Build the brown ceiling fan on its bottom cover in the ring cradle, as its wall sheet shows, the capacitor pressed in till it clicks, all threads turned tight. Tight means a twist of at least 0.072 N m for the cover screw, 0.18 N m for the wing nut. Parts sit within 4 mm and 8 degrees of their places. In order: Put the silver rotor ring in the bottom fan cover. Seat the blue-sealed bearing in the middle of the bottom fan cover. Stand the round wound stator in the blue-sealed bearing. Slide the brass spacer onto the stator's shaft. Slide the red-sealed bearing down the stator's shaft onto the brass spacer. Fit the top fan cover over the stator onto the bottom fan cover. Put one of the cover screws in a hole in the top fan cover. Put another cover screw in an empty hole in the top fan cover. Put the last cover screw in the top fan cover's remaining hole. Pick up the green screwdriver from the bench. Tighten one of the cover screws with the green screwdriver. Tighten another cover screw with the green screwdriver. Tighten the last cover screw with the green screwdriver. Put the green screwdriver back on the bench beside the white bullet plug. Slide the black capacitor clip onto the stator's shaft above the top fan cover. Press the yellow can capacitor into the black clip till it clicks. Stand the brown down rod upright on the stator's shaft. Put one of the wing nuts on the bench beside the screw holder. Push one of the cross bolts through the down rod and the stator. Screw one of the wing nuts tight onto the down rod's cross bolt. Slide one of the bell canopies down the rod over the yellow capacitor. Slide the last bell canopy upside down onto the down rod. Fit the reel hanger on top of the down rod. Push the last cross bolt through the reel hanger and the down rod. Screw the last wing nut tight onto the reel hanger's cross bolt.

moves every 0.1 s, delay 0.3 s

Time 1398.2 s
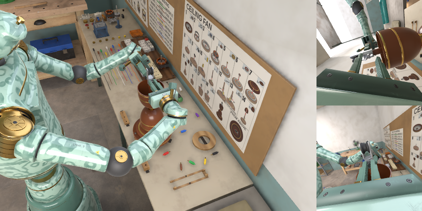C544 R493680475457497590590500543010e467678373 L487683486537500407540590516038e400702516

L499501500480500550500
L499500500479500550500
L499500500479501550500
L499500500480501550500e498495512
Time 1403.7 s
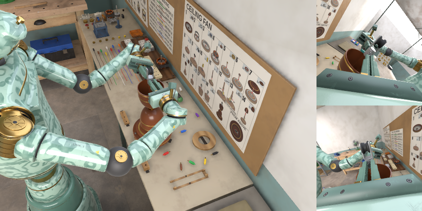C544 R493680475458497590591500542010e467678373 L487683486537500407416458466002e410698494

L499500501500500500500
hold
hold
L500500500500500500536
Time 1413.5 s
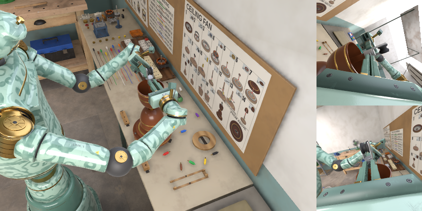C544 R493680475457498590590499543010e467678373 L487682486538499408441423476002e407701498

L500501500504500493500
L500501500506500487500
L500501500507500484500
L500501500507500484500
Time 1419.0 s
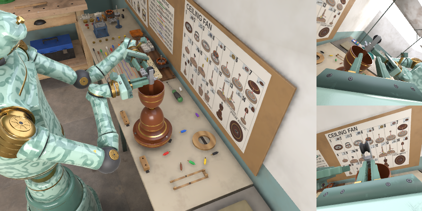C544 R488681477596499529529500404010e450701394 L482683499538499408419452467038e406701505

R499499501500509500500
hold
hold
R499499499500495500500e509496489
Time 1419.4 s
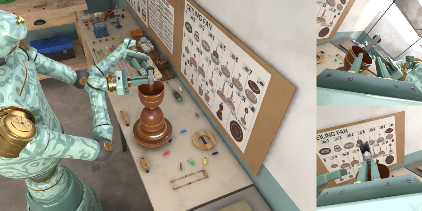C544 R488681478599499512512500401010e445703403 L482683499538499408419452467038e406701505

R499499498500489500500
R500500498500486500500
R500500498500487500500
R500500499500490500500
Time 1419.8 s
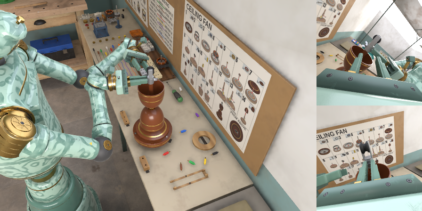C544 R488681478599499515515500401010e444703404 L482683499538499408419452467038e406700505

R500500499500492500500
hold
hold
hold
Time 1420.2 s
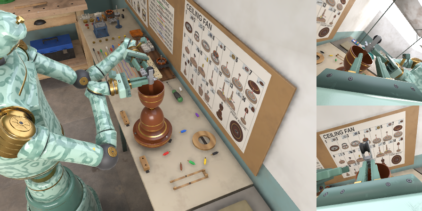C544 R488681477595499531531500405010e451701394 L482683499538499408419452467038e406700505

hold
R499500500500500500520
hold
hold
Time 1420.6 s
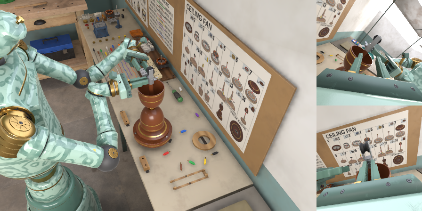C544 R488681477594499533533500406010e452700392 L482683499538499408419452467038e406700505

hold
hold
hold
hold
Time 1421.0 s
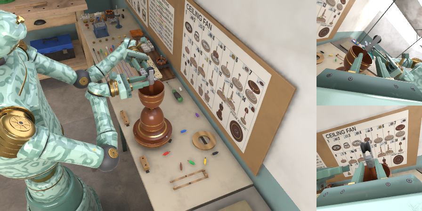C544 R488681477594499533533500406030e452700392 L482683499538499408419452467038e406700505

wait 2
R492493497500501500522
R488487495500503500500
R496480498500504500500
R509477503500505501500
R517484506
R518494506500502500500
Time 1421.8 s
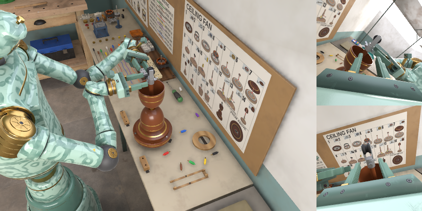C544 R485679476595499532532500405052e451701393 L482683499538499408419452467038e406700505

R515499504
R511500502
R506500501
hold
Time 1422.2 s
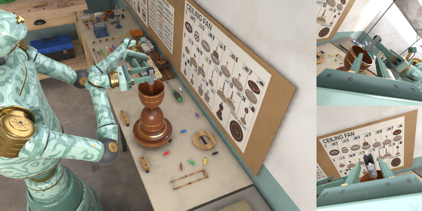C544 R491673478596500527527500404052e452698398 L482683499538499408419452467038e406700505

hold
hold
R499499499500500500460
R500499499500500500460
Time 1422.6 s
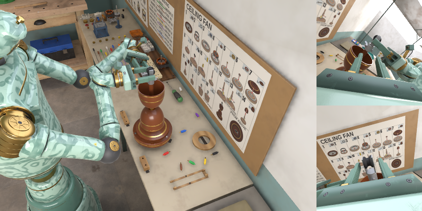C544 R494673479596500527527500404052e453696398 L482683499538499408419452467038e406700505

R500500500500500500463
hold
R499500500
hold
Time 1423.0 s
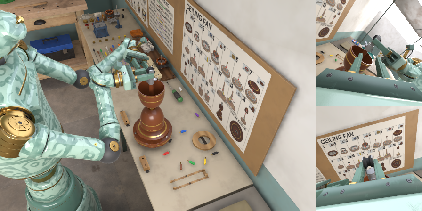C544 R494673479596500527527500404026e453696398 L482683499538499408419452467038e406700505

hold
R499500500500495500500
R499500501500491500500
R500500501500490500500
R500500501500491500500
R499500501500492500500
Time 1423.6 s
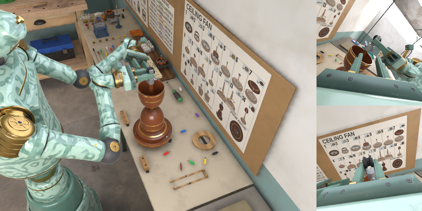C544 R494673479595500531531500405026e454696396 L482683499538499408419452467038e406700505

R499500500500494500500
hold
hold
R500500500499502500500
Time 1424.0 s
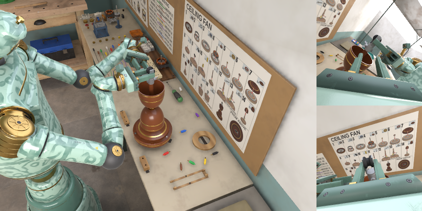C544 R494672479591499542542500409026e457693390 L482683499538499408419452467038e406700505

R500500500500503500500
R499500500500503500500
hold
hold
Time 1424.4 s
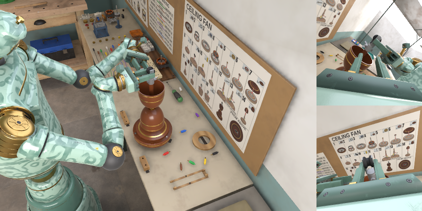C544 R494673479591500542542500409026e458693389 L482683499538499408419452467038e406700505

hold
R500500500500500500524
hold
hold
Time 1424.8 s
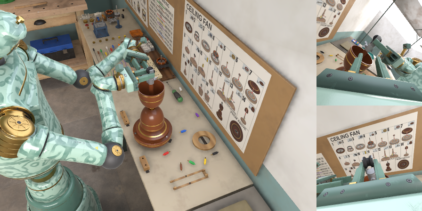C544 R494673479591499540540500409026e457694390 L482683499538499408419452467038e406700505

hold
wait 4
R490499495e500502498 L496500507
R479499490 L493500515
R469500486 L492500518
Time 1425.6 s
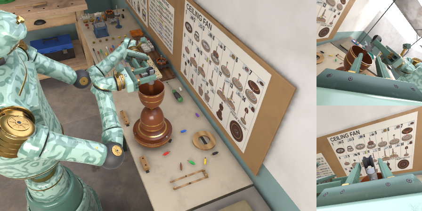C544 R494673479591500540540500409050e457694390 L482683499538499408419452467038e406700505

R465499484 L493499516
R468499485 L494499513
R474499487 L495499510
R481499491
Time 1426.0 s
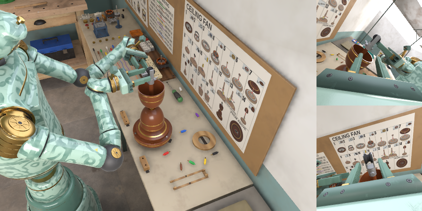C544 R487673476591500541541500409050e455697389 L480683504538499408419452467038e405701509

R486499494 L499500502
R492499496
hold
hold
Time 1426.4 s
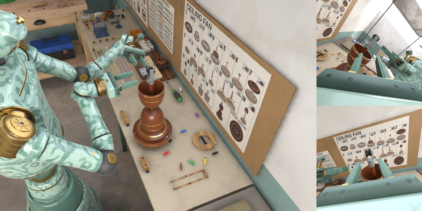C544 R475673471591500541541499409050e451703389 L478683508538499408419452467038e404700512

hold
hold
hold
hold
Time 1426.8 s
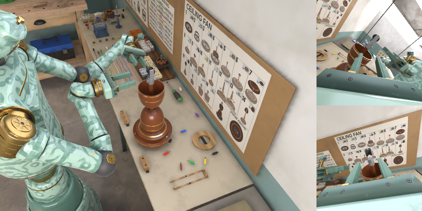C544 R473673470591500541541499409050e449704389 L478683508538499408419452467038e404700513

hold
hold
hold
hold
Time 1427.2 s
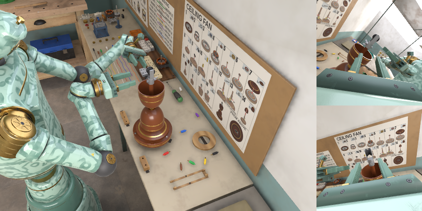C544 R473673470591500540540499409050e449704389 L478683508538499408419452467038e404700512

hold
hold
hold
hold
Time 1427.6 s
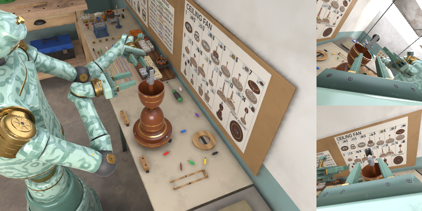C544 R473673470591500540540499409050e449704389 L478683508538499408419452467038e404700512

done
